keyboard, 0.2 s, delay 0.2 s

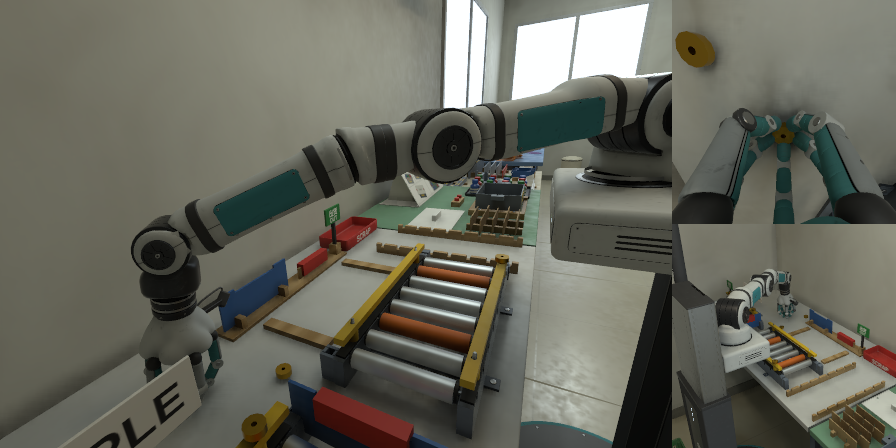R -270 403 419, -10 99 -2, 22 0 -97, 21, tips 0 -19 145, 17 -5 146, 11 15 146, -11 15 146, -18 -7 146. Base. Camera 421, -2 31 95, 100 8 0

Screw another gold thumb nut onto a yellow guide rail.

> d18 r16 s1 i1 q4 x15
